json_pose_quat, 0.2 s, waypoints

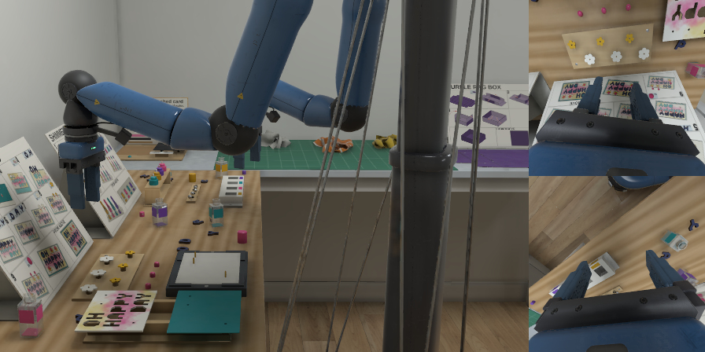R 411 -284 153, 0 0 -100, 0 100 0, 94. L 502 298 178, 0 0 -100, -14 99 0, 48. Base. Camera -341 1322 536, 39 -89 -23, -92 -40 1
{"right": {"position": [0.411, -0.284, 0.153], "rotation": [0.000, 0.000, 1.000, 0.000], "gripper": 0.094}, "left": {"position": [0.502, 0.298, 0.178], "rotation": [0.001, 0.070, -0.998, 0.002], "gripper": 0.048}, "base": [0.000, 0.000, 0.000]}

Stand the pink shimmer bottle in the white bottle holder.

{"right": {"rotation": [0.000, 0.000, 1.000, -0.001]}, "left": {"position": [0.489, 0.349, 0.163], "rotation": [0.001, 0.092, -0.996, 0.002]}}
